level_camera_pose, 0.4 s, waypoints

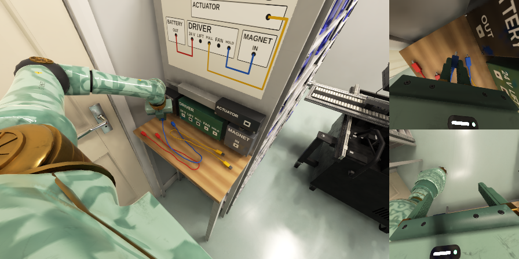R 426 292 -219, 0 100 0, 76 0 -65, 110. L -159 487 569, -6 93 35, 99 0 15, 14. Base. Head 41 45. Camera 552, 0 71 71, 100 0 0
R606573195500600500576500435110 L460622392494593535599500515014 B500500500 E500500

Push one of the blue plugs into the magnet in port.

R607573195 L487618368506593535598501481000
